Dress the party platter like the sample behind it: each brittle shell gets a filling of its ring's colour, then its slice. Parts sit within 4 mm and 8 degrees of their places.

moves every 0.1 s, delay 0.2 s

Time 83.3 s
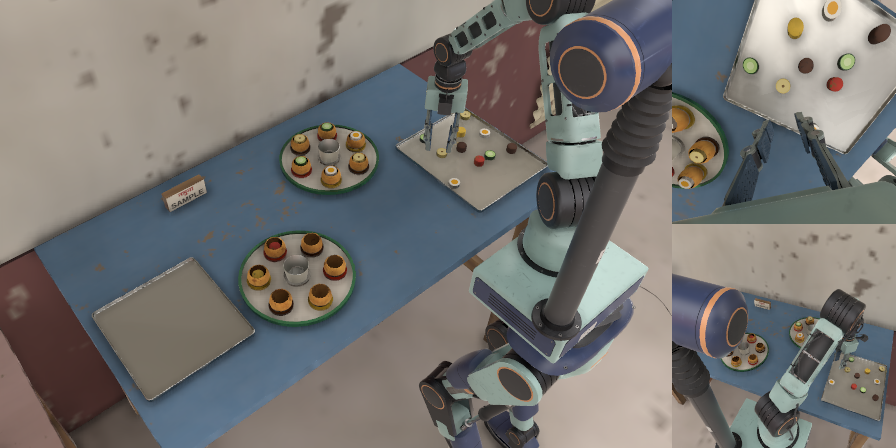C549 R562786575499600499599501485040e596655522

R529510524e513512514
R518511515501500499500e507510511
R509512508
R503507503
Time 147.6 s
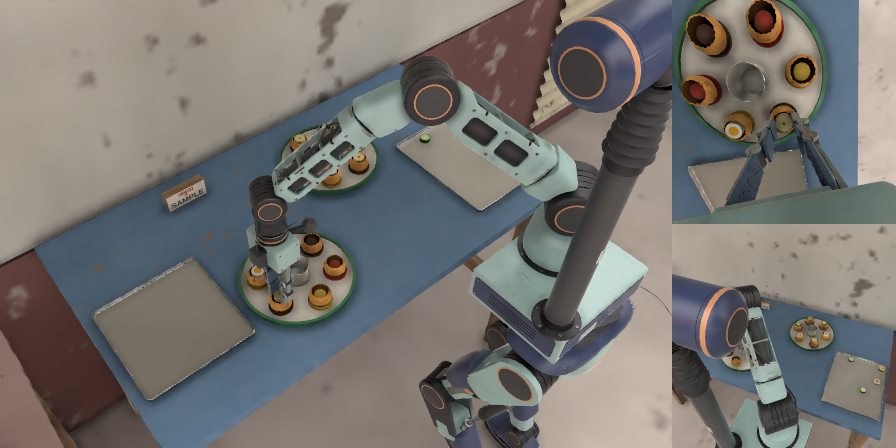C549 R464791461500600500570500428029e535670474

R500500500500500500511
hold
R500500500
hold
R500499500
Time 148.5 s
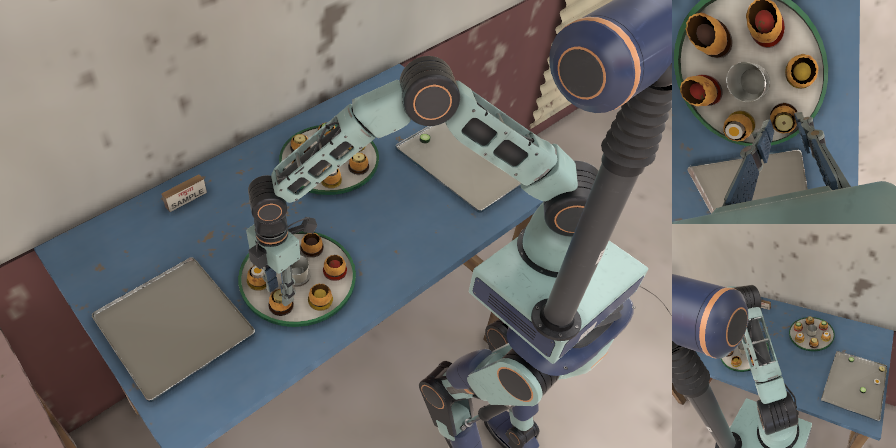C549 R465791461500600500570500428040e535669475

R526494540500489500500e520484526
R529498545500489499500e521486525
R531500546500489499500e521488524
R531500546500489500500e522489524
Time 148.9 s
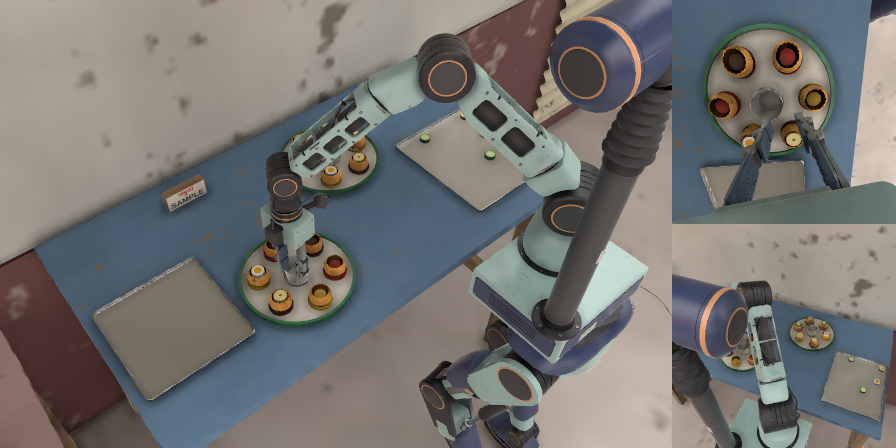C549 R472786474500600500577500437040e542663483

R530500546500489500500e522491523
R530500545500489499500e521493522
R531500546501489499500e521494522
R531500547501489500500
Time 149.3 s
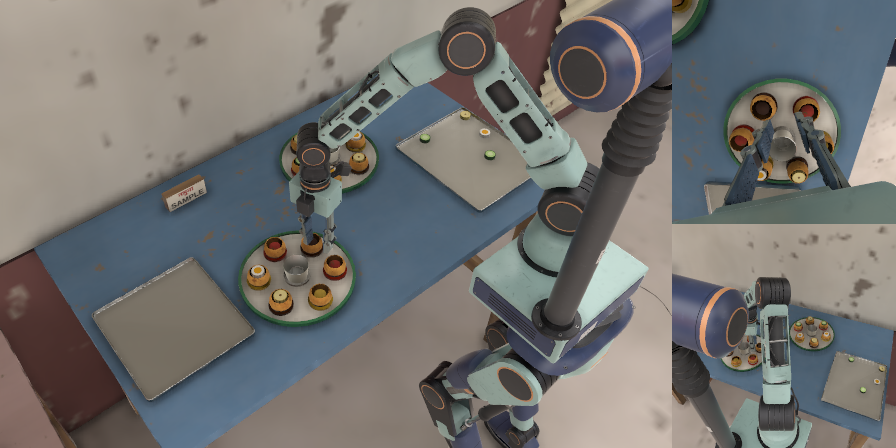C549 R486786494500600499587500451040e552658493

R530500546500489500500
R531500546500489499500
R530500546500489499500
R530500546501489500500
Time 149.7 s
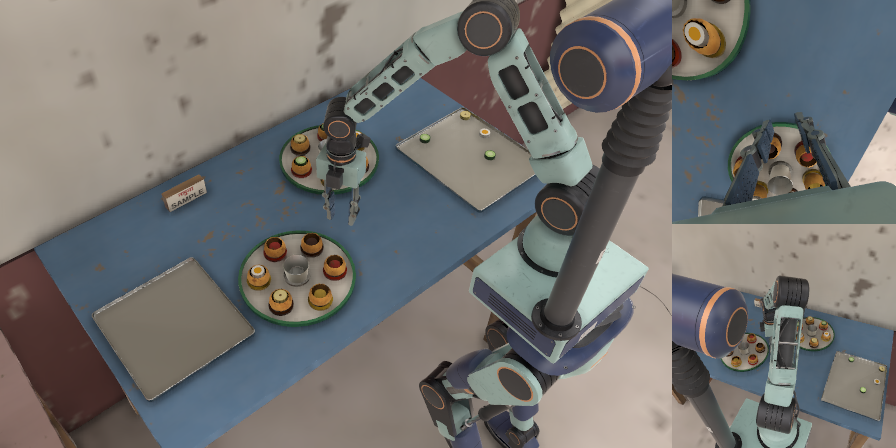C549 R499786515500600500594500466040e562655503

R530500546501489500500
R531500546500489499500e523504522
R530500546500489499500
R530501546500489500500
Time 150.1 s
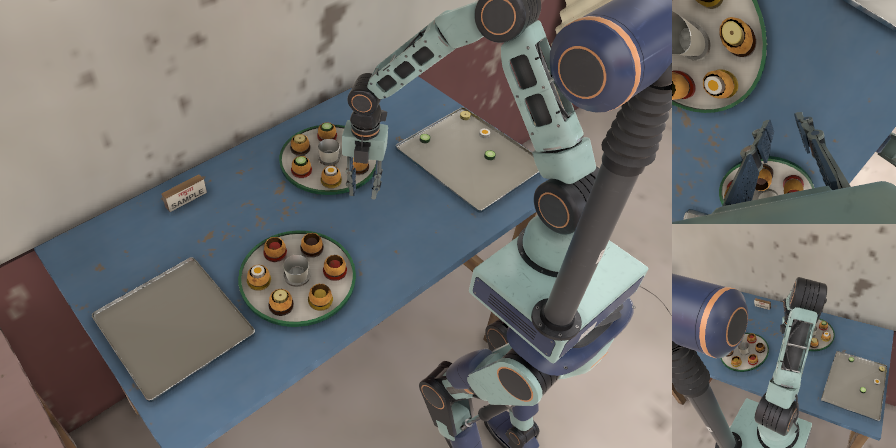C549 R512786535500600500599500483040e571655511

R531500546501489500500
R531500546501489500500
R530500546501488500500
R530500546500489500500e522512520
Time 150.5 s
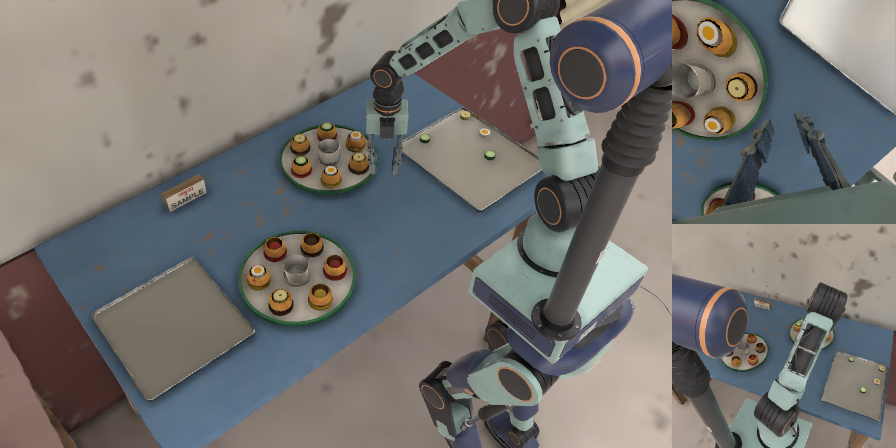C549 R525786555500600500600500500040e581658520

R530500546500489499500e522514521
R531500547501489500500
R529501545501489500500
R530502544501489500500
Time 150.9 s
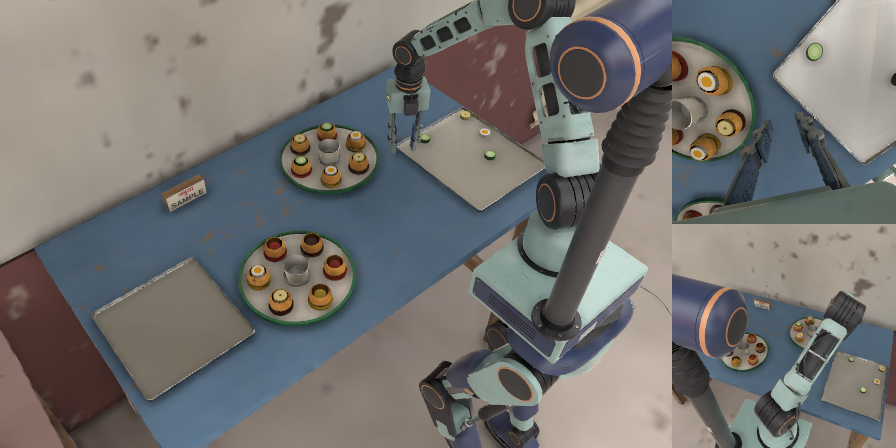C549 R539786576500600500599500517040e591663529

R527508540500489500500
R522513533500489500500
R513516521501490500500
R505515509501491499500
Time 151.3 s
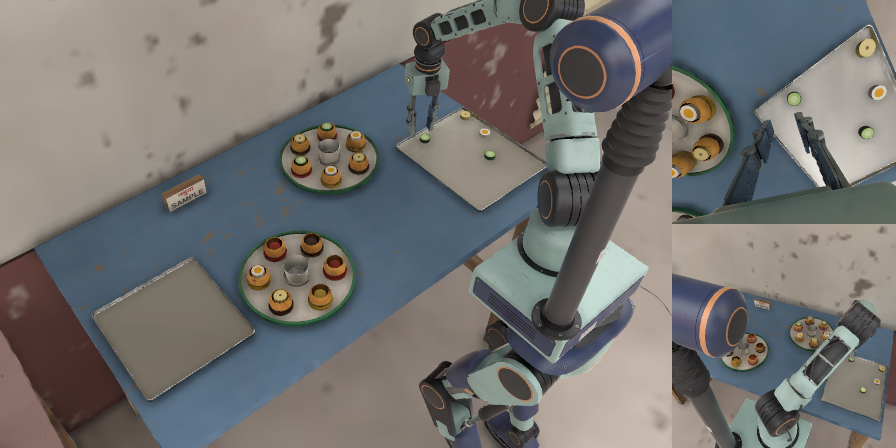C549 R551787595500600500594501533040e598671537

R500509502501495499500
R500503500501498500500
hold
hold
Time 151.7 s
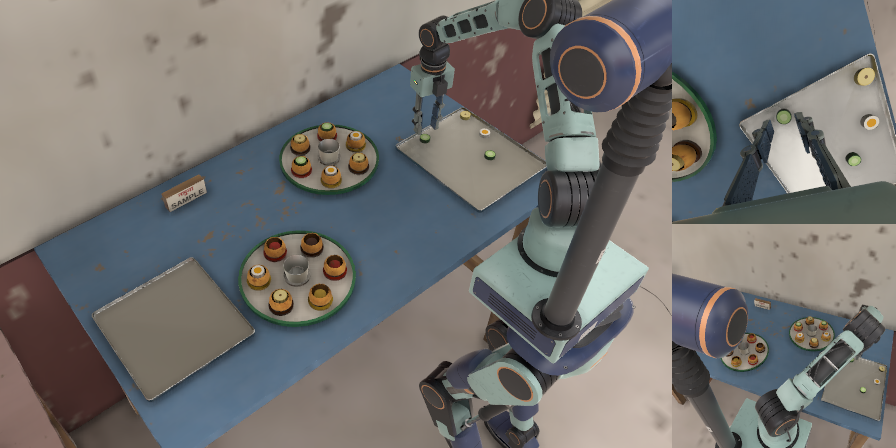C549 R554793601500600500589500545040e600677542

R499508500
R499515501
R499516501e500511506
R499512500
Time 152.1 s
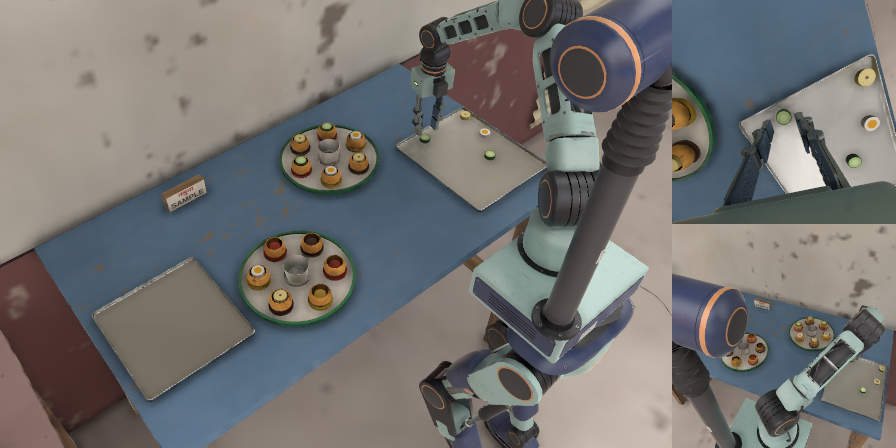C549 R555795601500600500589500545040e600677542

R500508500
R500504500
R500502500
hold
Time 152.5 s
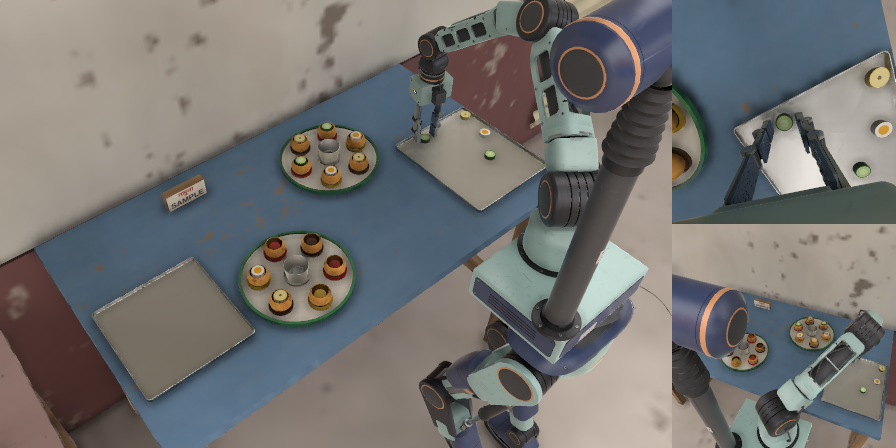C549 R554800601500600500589500545040e600680544

hold
R500500500500500500489
hold
hold
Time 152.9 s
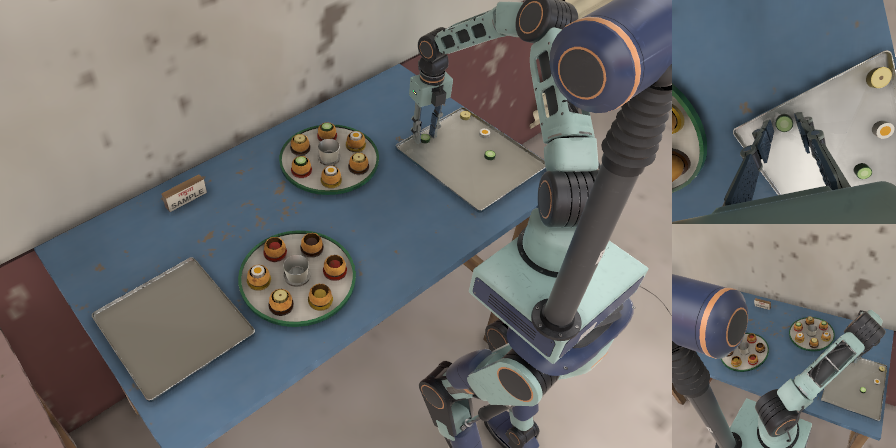C549 R554801601500600500589500545040e599681544

hold
R500495500
R500488500
R496478497
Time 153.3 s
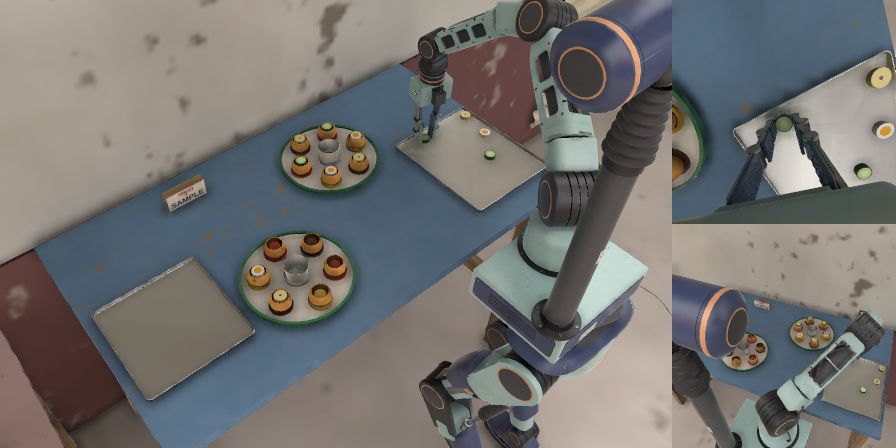C549 R554801601500600500589500545029e599681544

R491470491
R482469481
R473476471
R468486466e487484487
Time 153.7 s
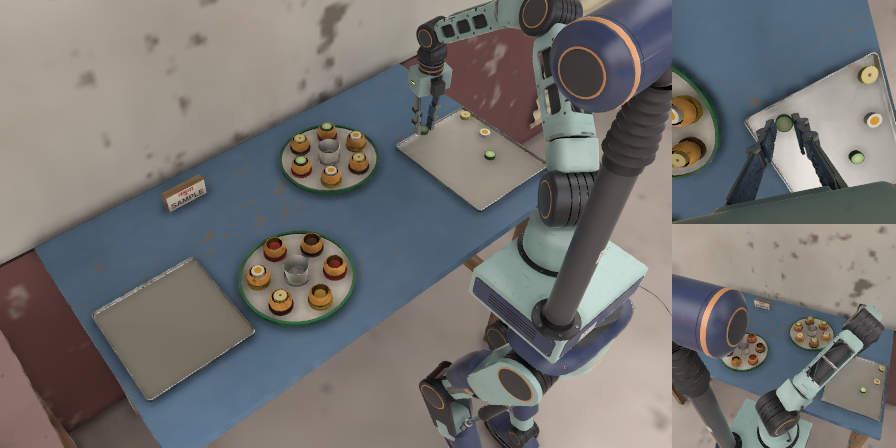C549 R552790599500600501589500545029e599675540

R465494464
R464499463
R463501462
R463500462
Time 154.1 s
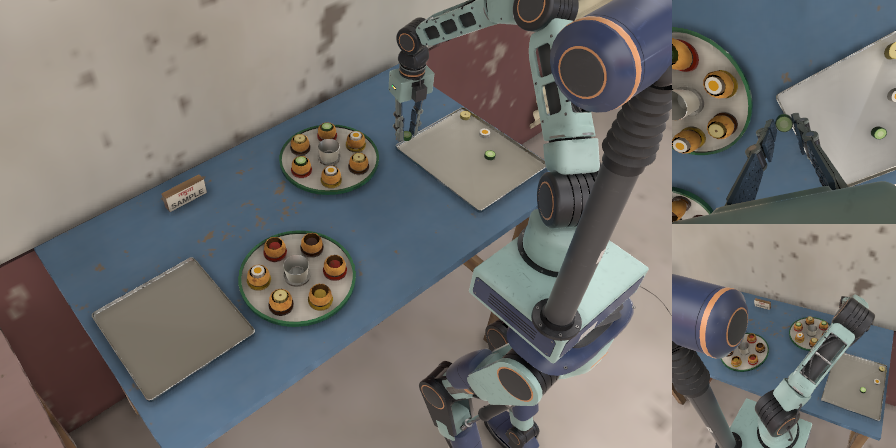C549 R537785583500600501589500545029e594667534

R464500463
R464500462e480498491
R464500462e480499491
R464500462e478499490
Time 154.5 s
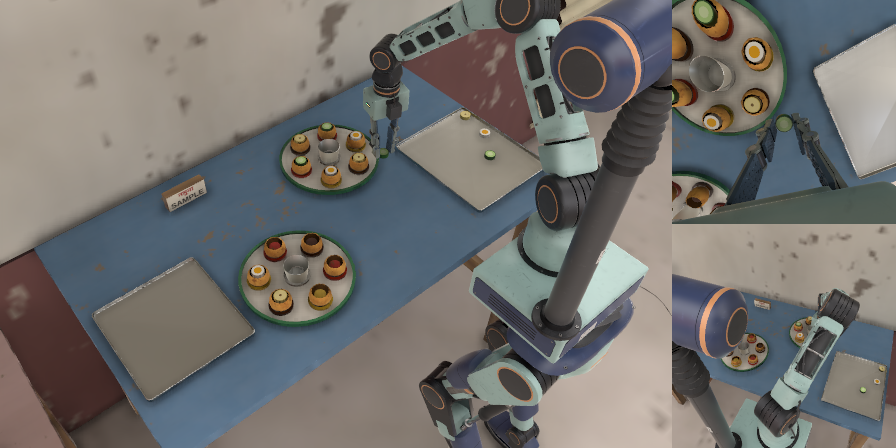C549 R522785566500600501589500545029e584664528

R464500463e477500490
R464500463e477502489
R464500463e476503489
R463500462e475504488
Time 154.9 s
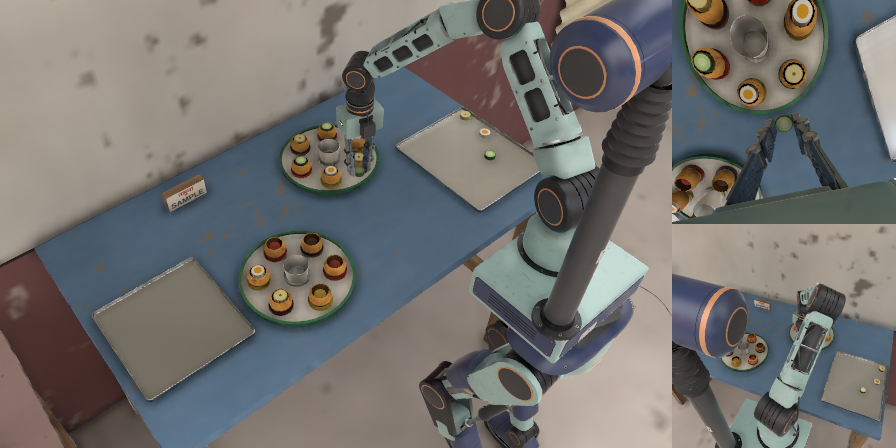C549 R506785550500600501589500545029e574663524

R464500462e475505488
R464500462
R464500463
R464500463
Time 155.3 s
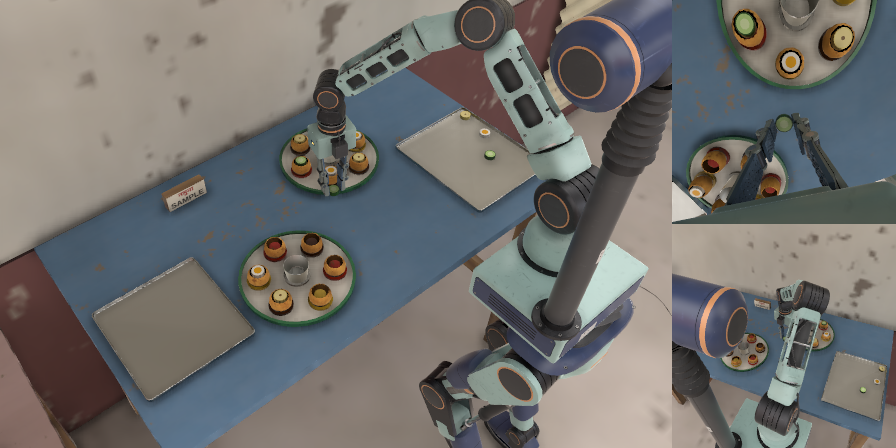C549 R490785533500600501589499545029e563665518

R464500462
R464500462
R463500462e474515485
R465501464
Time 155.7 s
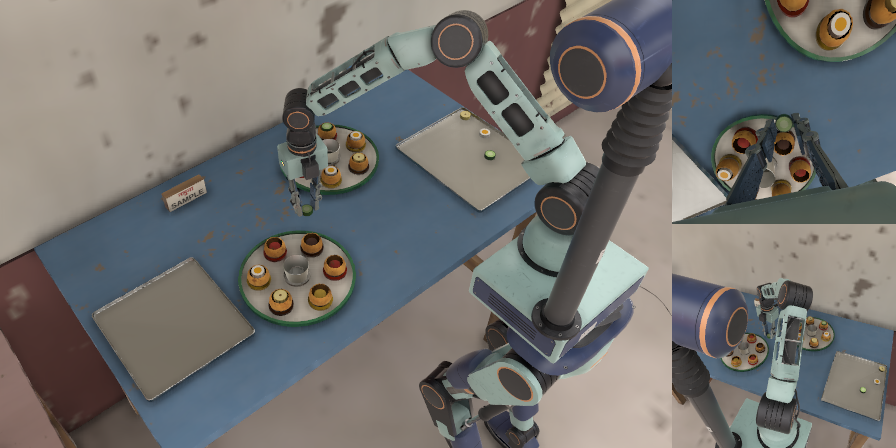C549 R475785516500600500589499545029e551669511

R470502468
R477503476
R486506486
R494507494
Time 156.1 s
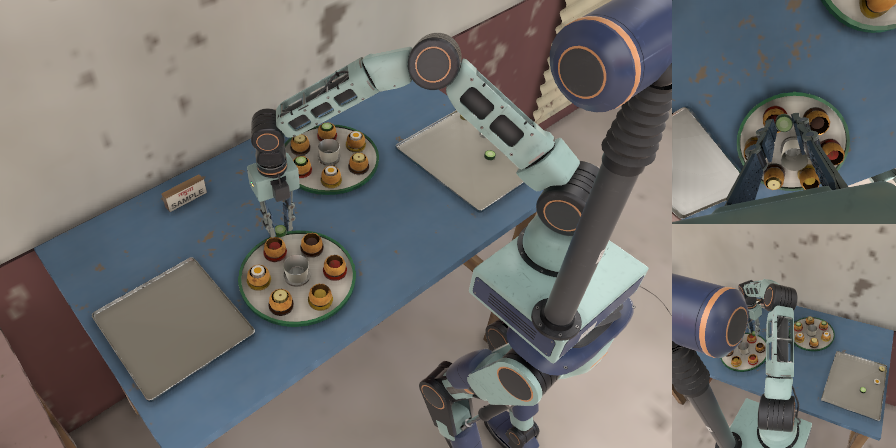C549 R460785501500600500589499545029e540676504

hold
hold
hold
hold
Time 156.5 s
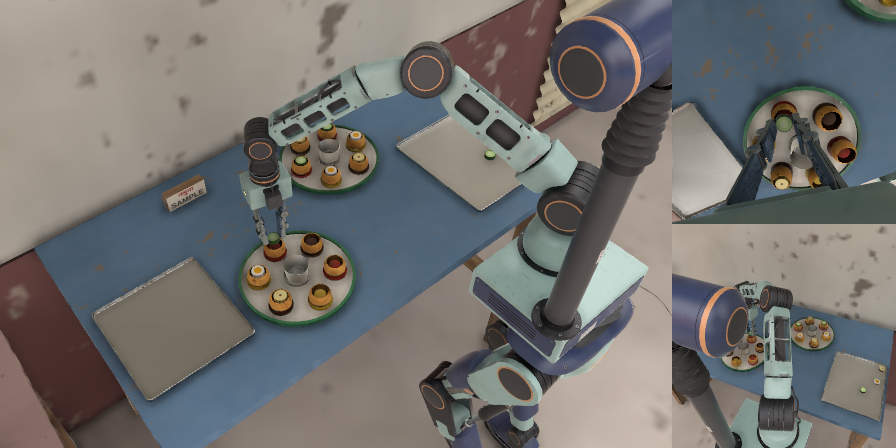C549 R458787498500600500589500545029e537679502

R500505500
R500510500
R500510500
R499507500499500500500
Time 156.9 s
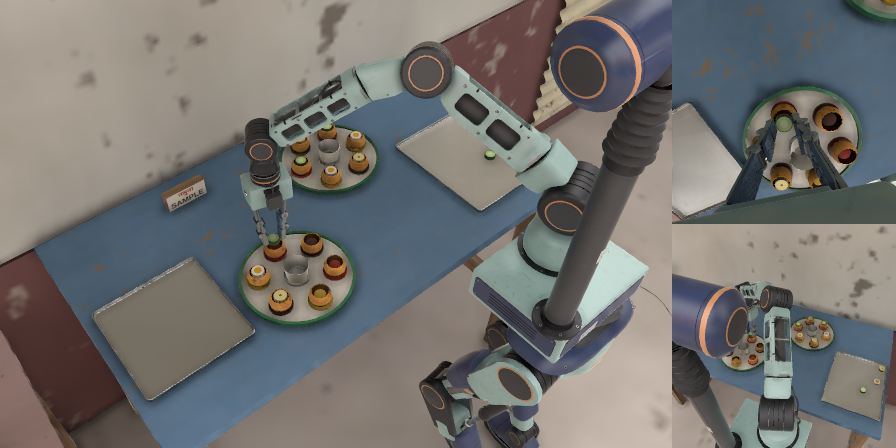C549 R458789498500600500589500545029e537679502

R500505500
R500503500
hold
R500500500500500500511
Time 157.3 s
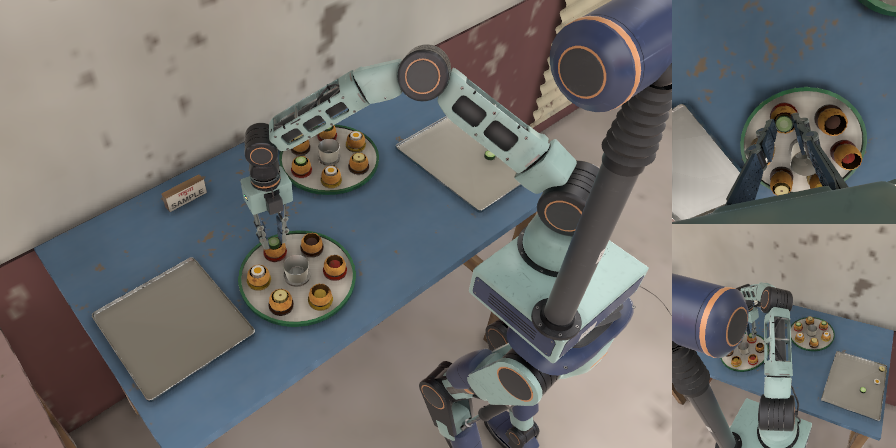C549 R458792498500600499589500545029e536681502

hold
hold
hold
R500499500
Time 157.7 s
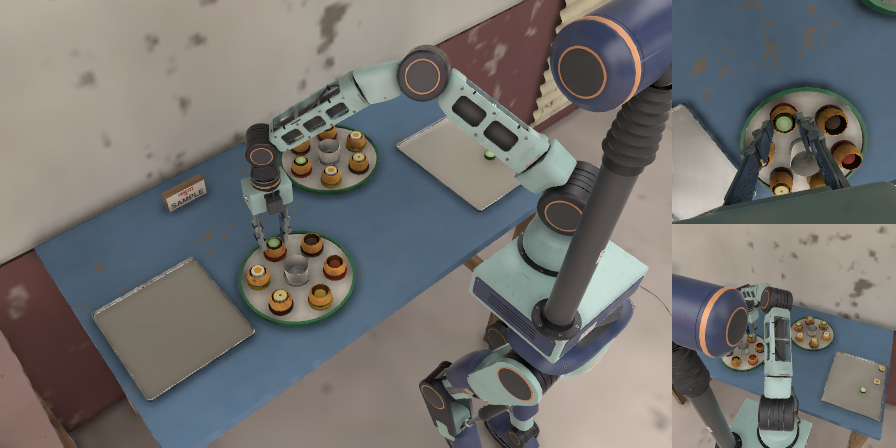C549 R458792498500600499589500545040e536681502

R503493502
R508487504
R519486512
R531489519
R540494525e530477515
